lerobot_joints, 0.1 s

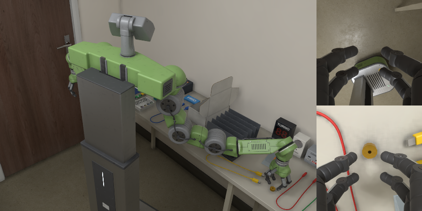R joints 66 19 46 39 48 -124 -96, 322 -683 39, 10 -3 -99, 27 96 0, 34, tips 18 -25 147, 18 25 147, -18 25 147, -18 -25 146. L joints 70 -7 86 31 55 -141 138, 234 621 107, 0 0 -100, 90 -44 0, 33, tips 18 25 147, 18 -25 147, -18 -25 147, -18 25 147. Torso joints 669. Base. Camera -912 -835 1198, 68 48 -55, 59 -81 2
{"right_j1.pos": 65.7, "right_j2.pos": 18.6, "right_j3.pos": 45.6, "right_j4.pos": 39.1, "right_j5.pos": 47.7, "right_j6.pos": -123.7, "right_j7.pos": -95.9, "right_grip.pos": 27, "right_thumb_x.pos": 18.4, "right_thumb_y.pos": -25.1, "right_thumb_z.pos": 146.9, "right_index_x.pos": 18.4, "right_index_y.pos": 24.9, "right_index_z.pos": 146.7, "right_middle_x.pos": -18.4, "right_middle_y.pos": 25.1, "right_middle_z.pos": 146.6, "right_ring_x.pos": -18.4, "right_ring_y.pos": -25.1, "right_ring_z.pos": 146.4, "left_j1.pos": 70.1, "left_j2.pos": -7.3, "left_j3.pos": 86.0, "left_j4.pos": 30.9, "left_j5.pos": 54.7, "left_j6.pos": -141.1, "left_j7.pos": 138.5, "left_grip.pos": 27, "left_thumb_x.pos": 18.4, "left_thumb_y.pos": 24.8, "left_thumb_z.pos": 146.9, "left_index_x.pos": 18.4, "left_index_y.pos": -24.7, "left_index_z.pos": 146.5, "left_middle_x.pos": -18.4, "left_middle_y.pos": -24.7, "left_middle_z.pos": 146.5, "left_ring_x.pos": -18.4, "left_ring_y.pos": 24.7, "left_ring_z.pos": 146.5, "t1.pos": 669.0, "forward.pos": 0.0, "left.pos": 0.0, "turn_left.pos": 0.0}

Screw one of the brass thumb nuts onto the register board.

{"right_j1.pos": 65.6, "right_j2.pos": 18.5, "right_j3.pos": 43.5, "right_j4.pos": 39.6, "right_j5.pos": 46.1, "right_j6.pos": -121.1, "right_j7.pos": -98.1, "right_grip.pos": 27, "right_thumb_x.pos": 18.4, "right_thumb_y.pos": -25.2, "right_thumb_z.pos": 146.9, "right_index_x.pos": 18.4, "right_index_y.pos": 25.0, "right_index_z.pos": 146.7, "right_middle_x.pos": -18.4, "right_middle_y.pos": 25.2, "right_middle_z.pos": 146.6, "right_ring_x.pos": -18.4, "right_ring_y.pos": -25.2, "right_ring_z.pos": 146.4, "left_j1.pos": 70.1, "left_j2.pos": -7.3, "left_j3.pos": 86.0, "left_j4.pos": 30.9, "left_j5.pos": 54.7, "left_j6.pos": -141.1, "left_j7.pos": 138.5, "left_grip.pos": 27, "left_thumb_x.pos": 18.4, "left_thumb_y.pos": 24.7, "left_thumb_z.pos": 147.0, "left_index_x.pos": 18.4, "left_index_y.pos": -25.0, "left_index_z.pos": 146.6, "left_middle_x.pos": -18.4, "left_middle_y.pos": -25.0, "left_middle_z.pos": 146.6, "left_ring_x.pos": -18.4, "left_ring_y.pos": 25.1, "left_ring_z.pos": 146.6, "t1.pos": 669.0, "forward.pos": 0.0, "left.pos": 0.0, "turn_left.pos": 0.0}
